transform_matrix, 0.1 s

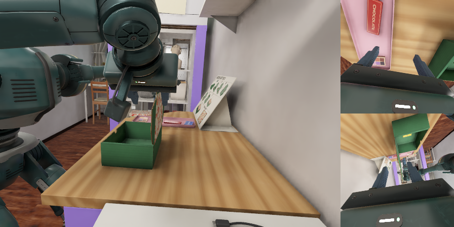R 533 -139 224, -12 81 -57, -99 -15 0, 52. L 425 354 99, -2 0 -100, 2 -100 0, 94. Base. Camera 648 -514 285, -18 96 -23, 98 20 5
right matrix: 0.090 -0.988 -0.124 0.533 -0.560 -0.153 0.815 -0.139 -0.824 -0.004 -0.567 0.224; gripper: 0.052
left matrix: 1.000 0.024 -0.019 0.425 0.024 -1.000 0.002 0.354 -0.019 -0.002 -1.000 0.099; gripper: 0.094
base: 0.000 0.000 0.000

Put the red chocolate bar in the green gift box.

right matrix: 0.090 -0.988 -0.124 0.533 -0.560 -0.153 0.814 -0.139 -0.824 -0.003 -0.567 0.224
left matrix: 1.000 -0.002 -0.019 0.453 -0.002 -1.000 0.002 0.395 -0.019 -0.002 -1.000 0.085
base: 0.000 0.000 -0.001
